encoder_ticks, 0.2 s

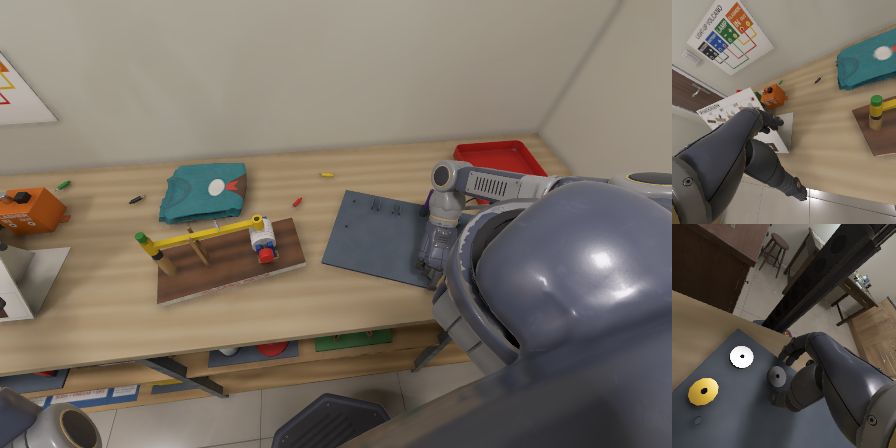R joints 91 76 -119 81 103 -89 -144, 233 -432 28, -1 -1 -100, -69 73 0, 49, tips 15 15 125, 24 79 125, 6 78 126, -10 40 66, -22 39 59. L joints 11 47 -1 93 7 -104 -6, 572 264 259, 0 0 -100, -100 0 0, 96, tips 15 12 123, 21 -106 124, 4 -106 125, -13 -107 122, -28 -104 102. Torso joints 623. Base. Camera 94 -44 675, 49 -34 -80, -57 -82 0
3081,2918,699,2964,3224,1031,412,49,15,15,125,24,79,125,6,78,126,-10,40,66,-22,39,59,2178,2584,2033,3108,2130,870,1978,96,15,12,123,21,-106,124,4,-106,125,-13,-107,122,-28,-104,102,623,0,0,2048

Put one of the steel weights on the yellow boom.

3079,2910,696,2956,3219,1035,408,49,15,16,125,24,79,125,6,78,126,-10,40,66,-21,39,59,2178,2583,2033,3108,2130,870,1978,96,15,12,123,21,-106,124,4,-106,125,-13,-107,122,-28,-104,102,623,0,0,2048
